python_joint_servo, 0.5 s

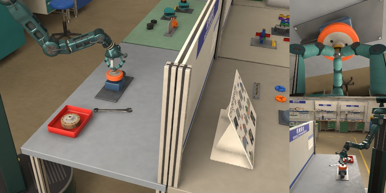R joints 15 23 83 8 -65 168, 574 -115 128, 4 -1 -100, -100 6 -4, 15, tips 0 -16 136, 13 8 136, -14 8 136. Torso joints 829. Base. Camera -70 -1682 1059, 40 73 -55, 88 -47 2
arm.servo_j([0.257, 0.410, 1.449, 0.144, -1.136, 2.928])
arm.gripper.move(0.015)
arm.move_thumb(0.000, -0.016, 0.136)
arm.move_index(0.013, 0.008, 0.136)
arm.move_middle(-0.014, 0.008, 0.136)
torso.move(0.829)
base.move(0.000, 0.000, 0.000)

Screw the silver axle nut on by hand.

arm.servo_j([0.361, 0.534, 1.239, 0.646, -1.450, 1.990])
arm.gripper.move(0.024)
arm.move_thumb(0.000, -0.019, 0.136)
arm.move_index(0.017, 0.010, 0.136)
arm.move_middle(-0.017, 0.010, 0.136)
